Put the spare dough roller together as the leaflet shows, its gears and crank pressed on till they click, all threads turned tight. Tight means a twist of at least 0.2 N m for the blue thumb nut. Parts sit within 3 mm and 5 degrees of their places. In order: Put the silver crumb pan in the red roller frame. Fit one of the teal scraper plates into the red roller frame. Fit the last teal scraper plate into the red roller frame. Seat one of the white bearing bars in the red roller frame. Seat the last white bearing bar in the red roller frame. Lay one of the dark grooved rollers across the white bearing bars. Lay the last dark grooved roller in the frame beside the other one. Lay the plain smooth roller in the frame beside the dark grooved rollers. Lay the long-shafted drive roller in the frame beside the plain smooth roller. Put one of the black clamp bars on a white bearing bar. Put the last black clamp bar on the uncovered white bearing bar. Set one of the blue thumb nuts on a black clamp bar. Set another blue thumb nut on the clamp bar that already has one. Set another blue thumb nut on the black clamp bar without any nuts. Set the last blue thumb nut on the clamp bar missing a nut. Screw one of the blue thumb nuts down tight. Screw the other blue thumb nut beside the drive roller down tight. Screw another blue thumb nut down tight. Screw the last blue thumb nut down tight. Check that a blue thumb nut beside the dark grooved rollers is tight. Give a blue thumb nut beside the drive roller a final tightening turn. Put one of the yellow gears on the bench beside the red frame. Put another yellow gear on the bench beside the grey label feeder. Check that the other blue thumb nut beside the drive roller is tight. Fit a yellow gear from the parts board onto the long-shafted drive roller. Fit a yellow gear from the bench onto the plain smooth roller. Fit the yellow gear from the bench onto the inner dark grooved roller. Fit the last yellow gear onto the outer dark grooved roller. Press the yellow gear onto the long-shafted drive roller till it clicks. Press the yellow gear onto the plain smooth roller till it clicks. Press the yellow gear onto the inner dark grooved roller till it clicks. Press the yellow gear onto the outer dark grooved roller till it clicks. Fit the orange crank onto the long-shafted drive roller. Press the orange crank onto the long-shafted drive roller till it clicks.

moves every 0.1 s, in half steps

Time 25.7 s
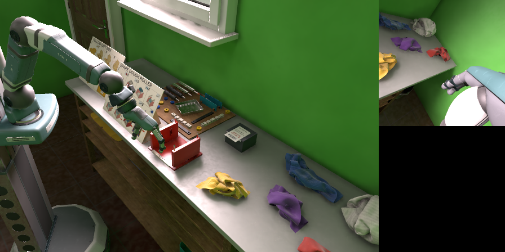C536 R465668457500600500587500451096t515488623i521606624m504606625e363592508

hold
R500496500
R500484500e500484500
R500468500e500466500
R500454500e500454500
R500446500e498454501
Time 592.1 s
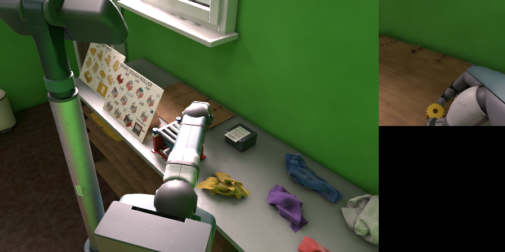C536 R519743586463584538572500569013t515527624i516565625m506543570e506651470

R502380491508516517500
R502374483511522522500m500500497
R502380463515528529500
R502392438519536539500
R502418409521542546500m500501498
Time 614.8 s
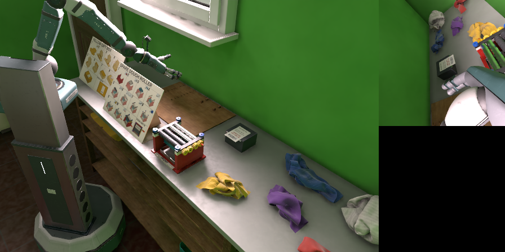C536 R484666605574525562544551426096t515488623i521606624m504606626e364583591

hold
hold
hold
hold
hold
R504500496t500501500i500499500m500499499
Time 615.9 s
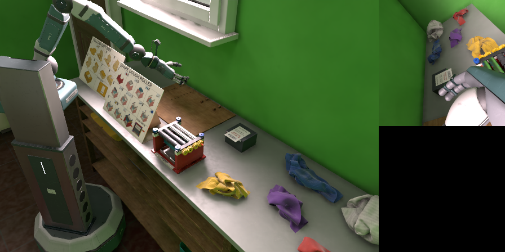C536 R496669589575534556540543419065t515507624i521586625m504587625e372587588

R555532384476504506500t500506500i500494500m500495500
R547538378476504508500t500502500i500499500m500501500
R539542376476504510500t500506500i500496500m501500500
R533546374476502510500t500502500m500497500
R527546374476502512500t500505500i500496500m500497500
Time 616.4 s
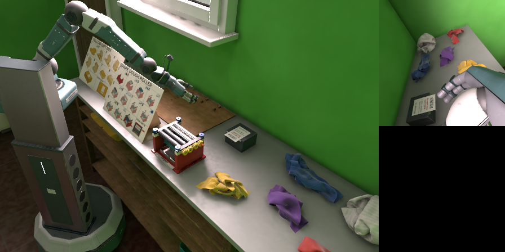C536 R507679562573550546535530411055t515513624i521582625m504584625e385597578

R523552376476500512500t500499500i500499500m500498500
R517560380478500510500m500499500
R511576390482500510500
R507590404486502510500
R503606426488500508500
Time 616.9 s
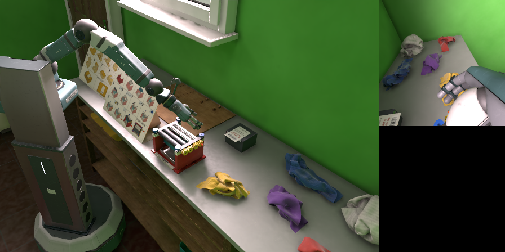C536 R511697533567564536533518407054t515513624i521581625m504582625e396611565

R502612448492500504500
R500598472
R498574488
R496540494
R498514496500500500500
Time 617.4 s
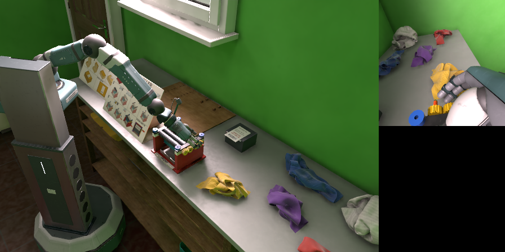C536 R511719526566567534532515407054t515513624i521581625m504582625e403625560

hold
hold
R508504506498496506500
R516510512496490510500
R518518516496492508500
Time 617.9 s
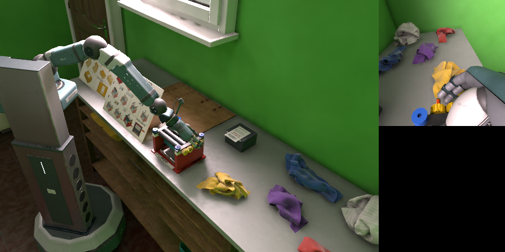C536 R514721527562571535535515408054t515513624i521581625m504582625e404626560

R514520514498494504500
R508512510
hold
R502508506
hold
Rt500505500i499495500m500495500
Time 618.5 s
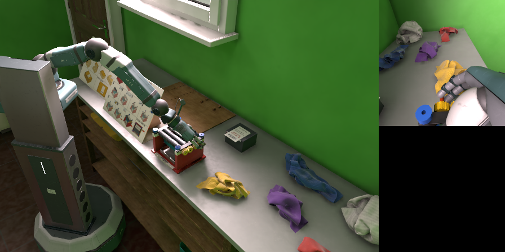C536 R515722528561571535537514408054t515513624i522581625m504582625e405629561

hold
Rt500505500i499495500m500495500
Rt500504500i499495500m500495500
Rt500503500i499495500
Rt500503500i499495500m501495500
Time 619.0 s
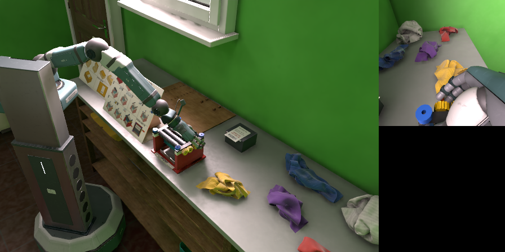C536 R515722528561571535537514408043t515519624i522575625m503578625e405629561

Rt500503500i499495500m501495500
Rt500503500i499495500m501494500
Rt500499500i499495500
Rt500498500i500495500m501494499
Ri500495500m501493499
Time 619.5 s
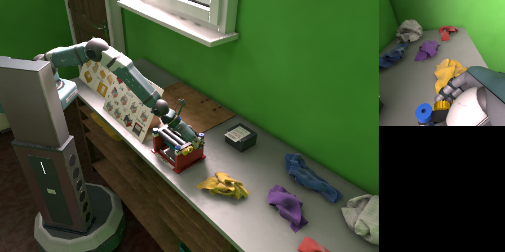C536 R515723528560571535537515408038t516519624i522568626m504575626e405629561

Ri500499500
Rt500509499i499495499m500496499
Rt501525494i499485495m500491497
Rt503538487i498476491m501486495
Rt504539484i498474489m501484494
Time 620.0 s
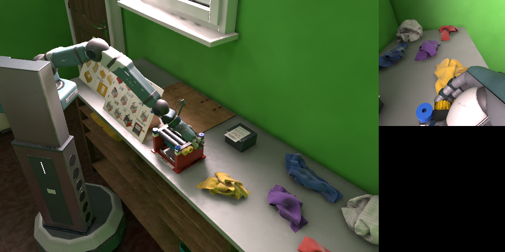C536 R515723529560571536537515408032t515523624i521566625m503574626e405629561

R500500504t504539484i499473489m501482494
Ri500473489
R498500504
R496502504t505537485i495488495m502479493
R494504506t507538484i498490496m503474491
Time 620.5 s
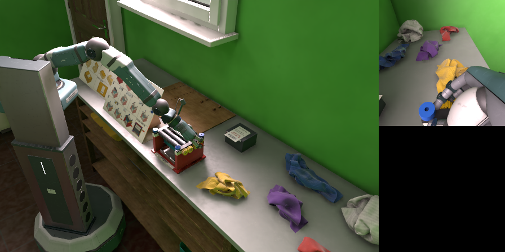C536 R515722530561571536537514408023t513527623i521553621m501576626e405629561

R490506508
R488508510
R488508512t507535484i499487494m504474491
R486510512500500502500
Rm504472490
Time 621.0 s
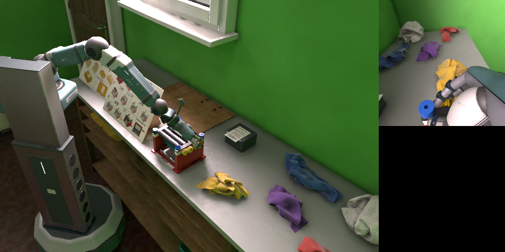C536 R514722530561571535538513408022t515531623i523556623m502579627e405628561

R488508510502500502500i497485493m503470489
hold
Rt505534484i497481491m502475492
R492508506
R496508502
R500504500
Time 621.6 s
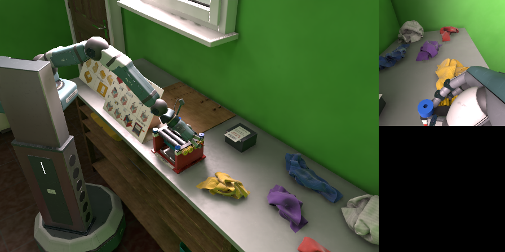C536 R514723530561571536537514408022t516531623i526555623m503579627e405628561

R504502498i494484492
R504502498
hold
hold
hold
Rt504519494i500492497m503488498
